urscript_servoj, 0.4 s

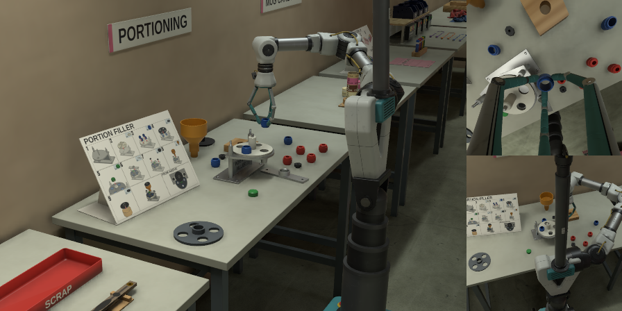R joints 122 50 -109 97 -73 91 14, 520 -210 176, 0 -1 -100, -86 -50 1, 31, tips 0 -19 198, 20 12 199, -20 12 199. Torso joints 297. Base. Camera -580 1940 900, 47 -81 -34, -87 -50 0
servoj([2.1209, 0.8720, -1.9007, 1.6988, -1.2784, 1.5819, 0.2506])
rq_move(209)
set_thumb([0.000, -0.019, 0.198])
set_index([0.020, 0.012, 0.199])
set_middle([-0.020, 0.012, 0.199])
set_torso([0.297])
set_base([0.000, 0.000, 0.0000])

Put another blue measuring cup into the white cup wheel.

servoj([2.0941, 0.6016, -1.8523, 1.5535, -1.2120, 1.5638, 0.3712])
rq_move(231)
set_thumb([0.000, -0.005, 0.194])
set_index([0.000, 0.000, 0.191])
set_middle([0.000, 0.000, 0.192])
set_torso([0.298])
set_base([0.000, 0.000, 0.0001])
